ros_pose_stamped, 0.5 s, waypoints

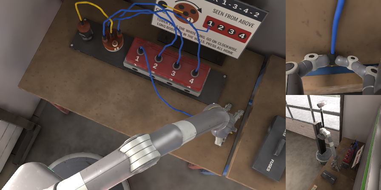R 738 -401 6, 16 -36 -92, 98 19 10, 10, tips 0 -20 157, 30 116 165, 0 13 160, -30 108 170. Base. Camera 360 -190 1507, 19 13 -97, 58 -81 0
pose: {position: {x: 0.7378, y: -0.4007, z: 0.0064}, orientation: {x: 0.630, y: 0.750, z: -0.086, w: 0.182}}
gripper: {position: 0.0097}
thumb: {thumb_x: 0.0000, thumb_y: -0.0197, thumb_z: 0.1568}
index: {index_x: 0.0303, index_y: 0.1158, index_z: 0.1647}
middle: {middle_x: 0.0000, middle_y: 0.0133, middle_z: 0.1595}
ring: {ring_x: -0.0303, ring_y: 0.1080, ring_z: 0.1698}
base: {forward: 0.0000, left: 0.0000, turn_left: 0.000}

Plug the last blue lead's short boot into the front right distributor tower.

pose: {position: {x: 0.7353, y: -0.3991, z: 0.0331}, orientation: {x: 0.648, y: 0.733, z: -0.075, w: 0.192}}
gripper: {position: 0.0000}
thumb: {thumb_x: 0.0000, thumb_y: -0.0053, thumb_z: 0.1489}
index: {index_x: 0.0303, index_y: 0.1073, index_z: 0.1709}
middle: {middle_x: 0.0000, middle_y: -0.0102, middle_z: 0.1446}
ring: {ring_x: -0.0303, ring_y: 0.0976, ring_z: 0.1752}
base: {forward: 0.0003, left: 0.0000, turn_left: 0.000}
